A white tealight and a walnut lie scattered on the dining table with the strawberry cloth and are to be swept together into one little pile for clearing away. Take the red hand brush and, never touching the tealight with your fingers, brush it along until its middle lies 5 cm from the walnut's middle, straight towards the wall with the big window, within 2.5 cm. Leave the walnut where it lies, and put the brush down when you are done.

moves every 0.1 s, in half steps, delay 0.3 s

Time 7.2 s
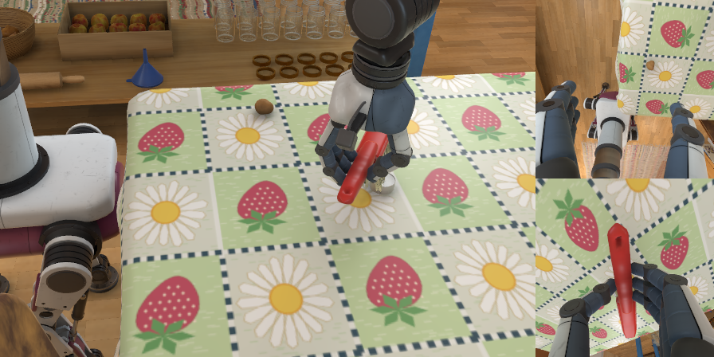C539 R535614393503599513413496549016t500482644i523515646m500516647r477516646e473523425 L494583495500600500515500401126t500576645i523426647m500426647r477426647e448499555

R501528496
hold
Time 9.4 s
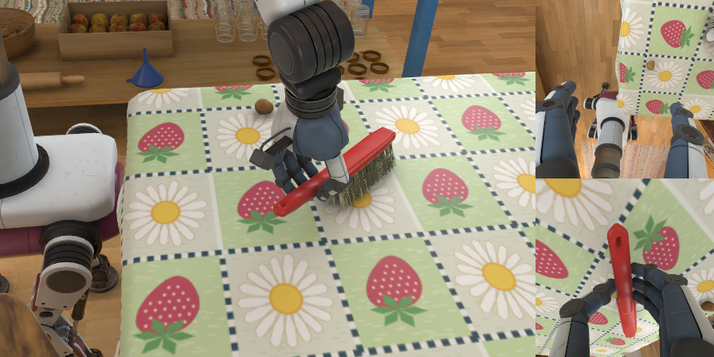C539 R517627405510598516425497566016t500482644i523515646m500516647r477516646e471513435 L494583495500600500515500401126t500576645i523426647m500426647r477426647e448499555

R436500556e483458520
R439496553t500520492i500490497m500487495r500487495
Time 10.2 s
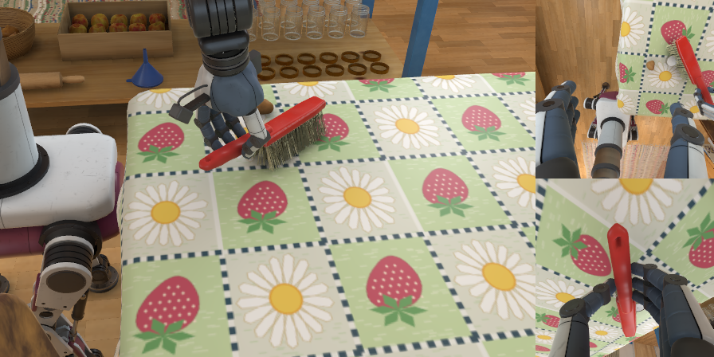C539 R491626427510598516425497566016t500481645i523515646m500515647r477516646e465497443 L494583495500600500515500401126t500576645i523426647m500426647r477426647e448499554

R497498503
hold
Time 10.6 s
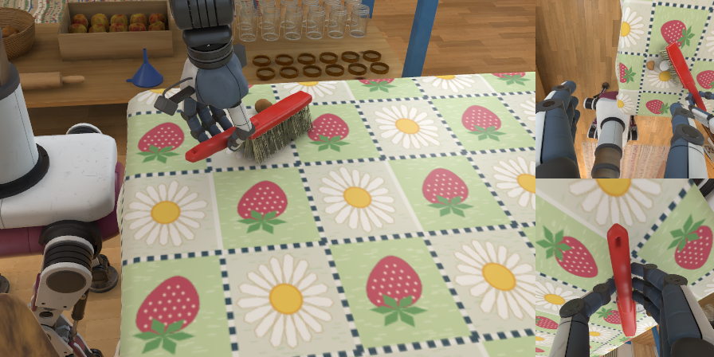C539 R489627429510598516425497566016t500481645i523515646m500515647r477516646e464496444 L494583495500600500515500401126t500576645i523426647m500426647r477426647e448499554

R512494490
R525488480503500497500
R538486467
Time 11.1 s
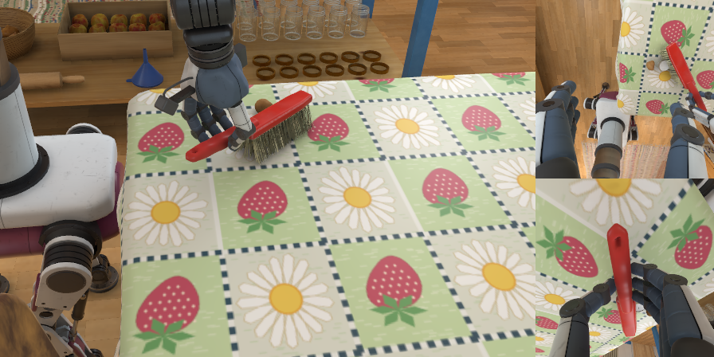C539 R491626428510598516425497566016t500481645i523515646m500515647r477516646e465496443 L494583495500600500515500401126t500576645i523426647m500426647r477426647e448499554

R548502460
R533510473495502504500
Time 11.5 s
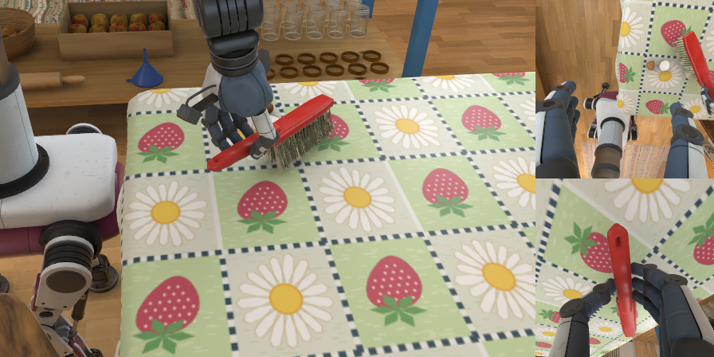C539 R500625420510598517425496566016t500481645i523515646m500515647r477516646e467501441 L494583495500600500515500401126t500576645i523426647m500426647r477426647e448499555

hold
hold
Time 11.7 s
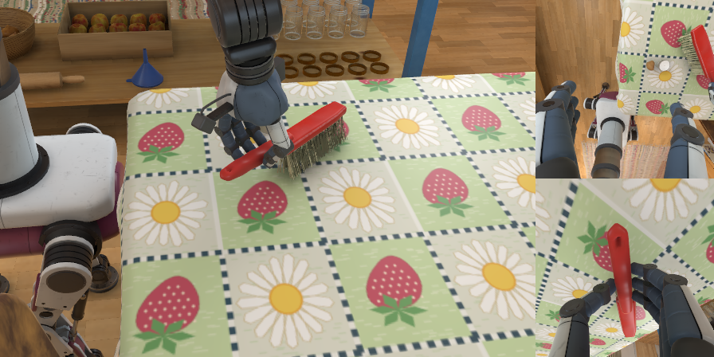C539 R503626417508599515425496566016t500481645i523515646m500515647r477515646e468505444 L494583495500600500515500401126t500576645i523426647m500426647r477426647e448499554

hold
R500498500500500500500
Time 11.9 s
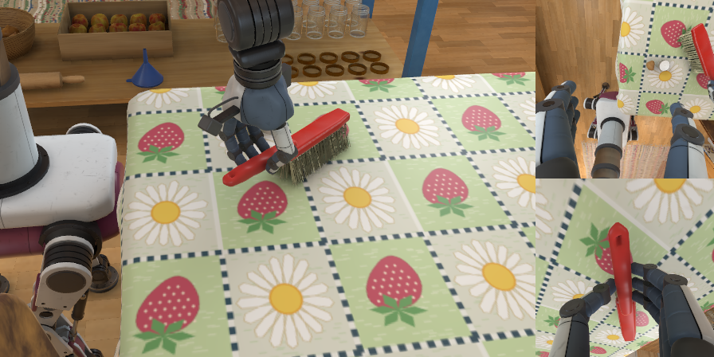C539 R504627417507599513425497566016t500481645i523515647m500515647r477515646e468506445 L494583495500600500515500401126t500576645i523426647m500426647r477426647e448499554

hold
hold
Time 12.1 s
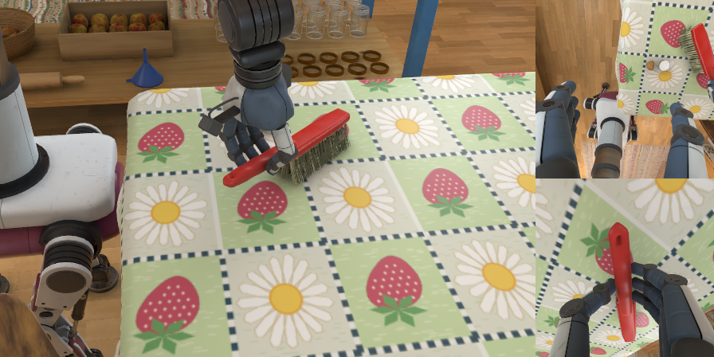C539 R504627417507599513425497566016t500481645i523515647m500515647r477515646e468505445 L494583495500600500515500401126t500576645i523426647m500426647r477426647e448499554

R500502500t500511496i500495498m500493497r500494497
Rt500501500i500499500m500499500r500499500
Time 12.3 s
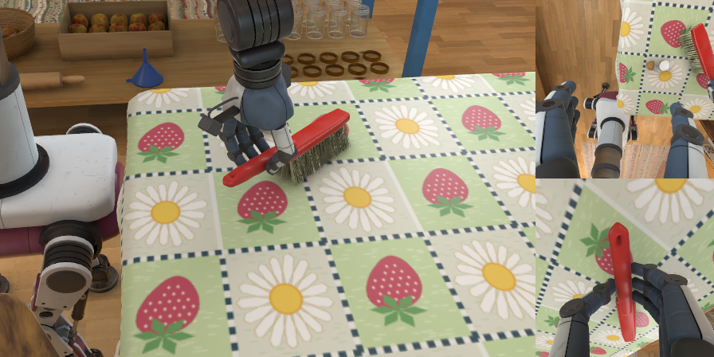C539 R504627417507599513425497566016t500481645i523515647m500515647r477515646e468505445 L494583495500600500515500401126t500576645i523426647m500426647r477426647e448499554

R500502500t500498500i500502500m500502500r500502500
Rt500497500i500503500m500503500r500503500
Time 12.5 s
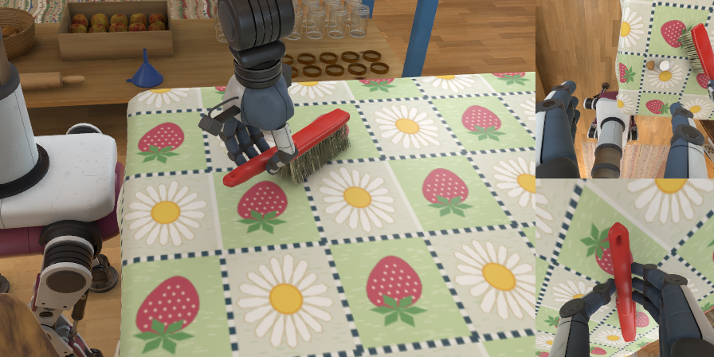C539 R504628417507599512425497566017t500481645i523515647m500515647r477515646e468506445 L494583495500600500515500401126t500576645i523426647m500426647r477426647e448499554

Rt500497500i500504500m500504500r500504500
R500498500t500492500i500509500m500509500r500508500
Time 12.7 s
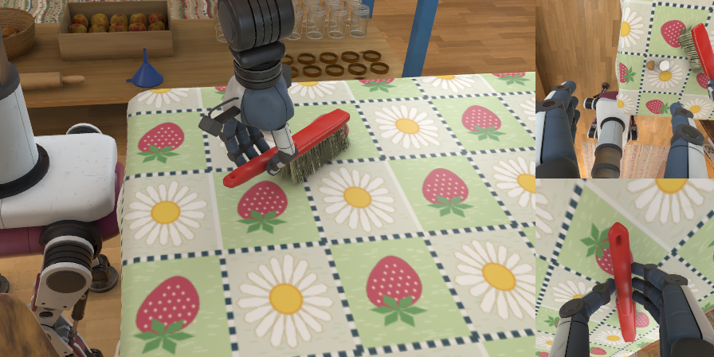C539 R504628417507599513425497566019t500479645i523516647m500516647r477516646e468506445 L494583495500600500515500401126t500576645i523426647m500426647r477426647e448499554

R500484500498500501500t500484500i500516500m500516500r500516500
R500466500t500478500i500519501m500522500r500520501
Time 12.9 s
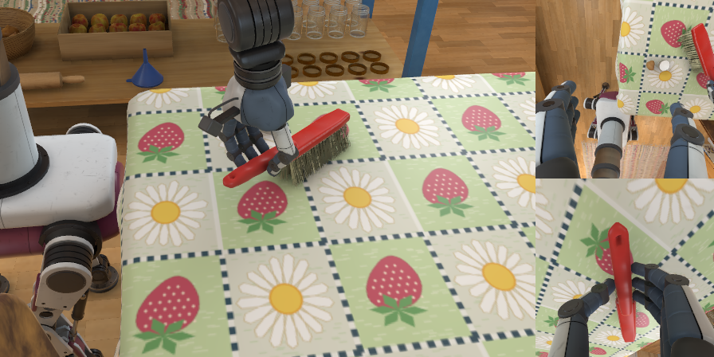C539 R504628417507599513425497566022t500478645i523518647m500518647r477518646e468506445 L494583495500600500515500401126t500576645i523426647m500426647r477426647e448499554

R500446500t500473500i500523501m500526500r500524501
R500430500t500472500i500528500m500528500r500528500
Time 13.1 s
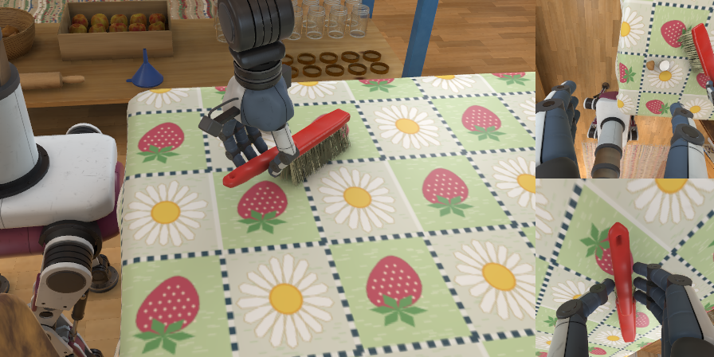C539 R504627417507599512425497566034t500473645i523524647m500524647r477524646e468505445 L494583495500600500515500401126t500576645i523426647m500426647r477426647e448499554

R500418500t500470499i500531499m500529499r500526499
R500416500t500474500i500529499m500527499r500525500e471450515
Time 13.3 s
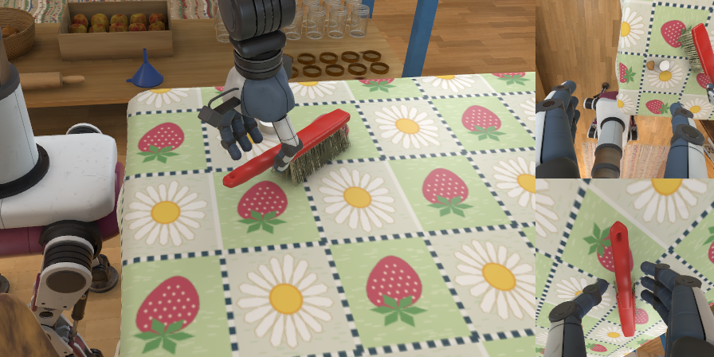C539 R504621417507599512425497566062t500459646i523537648m500539647r477537647e466501447 L494583495500600500515500401126t500576645i523426647m500426647r477426647e448499554

R500430500t500481499e472454511
R500448500t500491499i500509499e481472508
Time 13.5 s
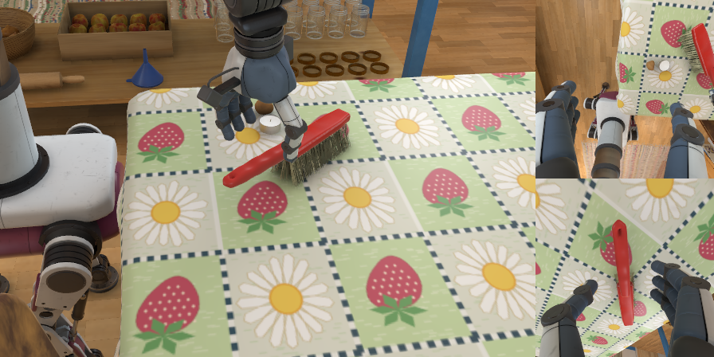C539 R504613417507599512425497566095t500443646i523555648m500556648r477554647e463496449 L494583495500600500515500401126t500576645i523426647m500426647r477426647e448499554

R500472500t500495499r500506499
R500490500t500498499
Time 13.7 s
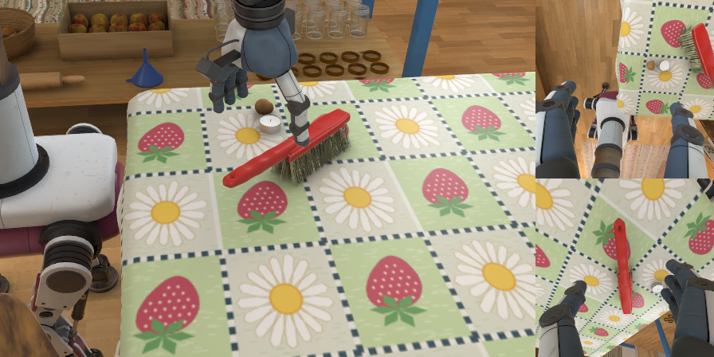C539 R504605417507599512425497566126t500429646i523572647m500572647r477568647e460491450 L494583495500600500515500401126t500576645i523426647m500426647r477426647e448499555

hold
hold
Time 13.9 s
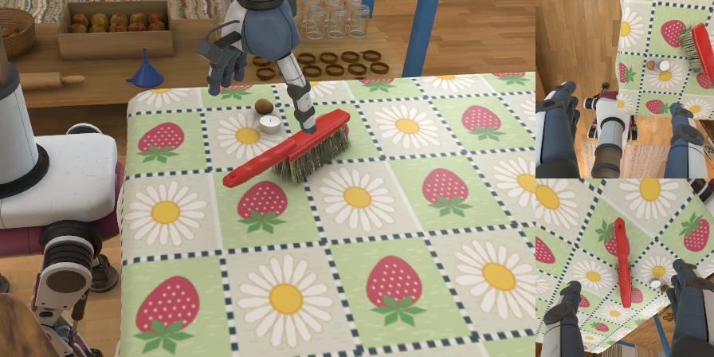C539 R504601417507599512425497566126t500426645i523574647m500574646r477571647e459489451 L494583495500600500515500401126t500576645i523426647m500426647r477426647e448499555

hold
hold
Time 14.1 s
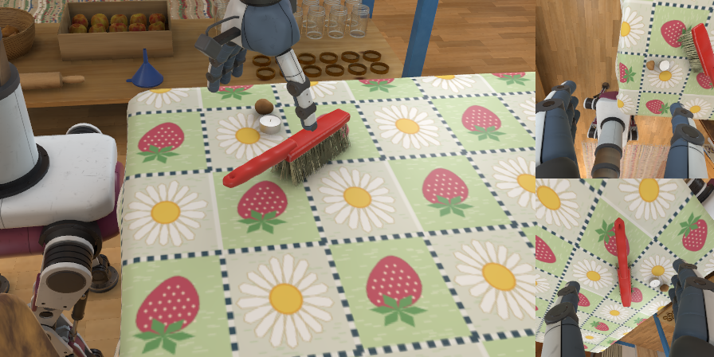C539 R504601417507599512425497566126t500425645i523574647m500574647r477574647e459489451 L494583495500600500515500401126t500576645i523426647m500426647r477426647e448499555

hold
hold
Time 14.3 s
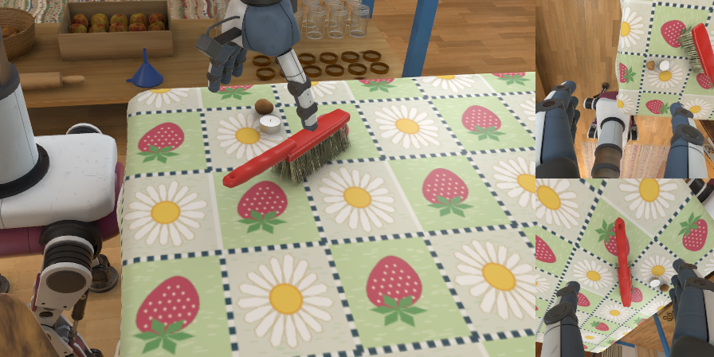C539 R504601417507599512425497566126t500425645i523574647m500574647r477574647e459489451 L494583495500600500515500401126t500576645i523426647m500426647r477426647e448499555

hold
hold
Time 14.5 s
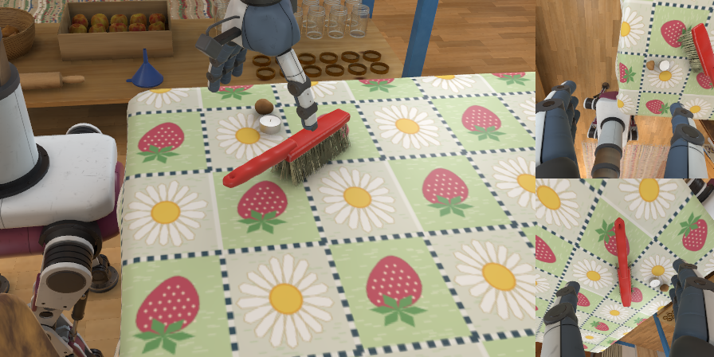C539 R504601417507599512425497566126t500425645i523574647m500574647r477574647e459489451 L494583495500600500515500401126t500576645i523426647m500426647r477426647e448499555

hold
hold
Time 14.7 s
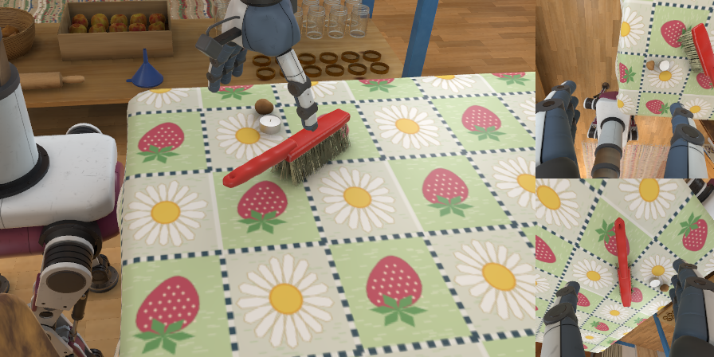C539 R504601417507599512425497566126t500425645i523574647m500574647r477574647e459489451 L494583495500600500515500401126t500576645i523426647m500426647r477426647e448499555

hold
hold
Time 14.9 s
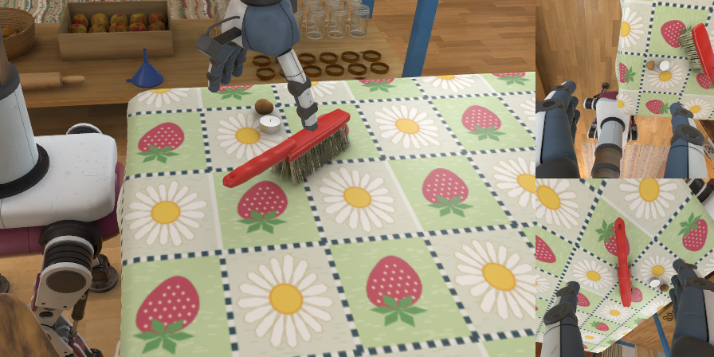C539 R504601417507599512425497566126t500425645i523574647m500574647r477574647e459489451 L494583495500600500515500401126t500576645i523426647m500426647r477426647e448499555

done
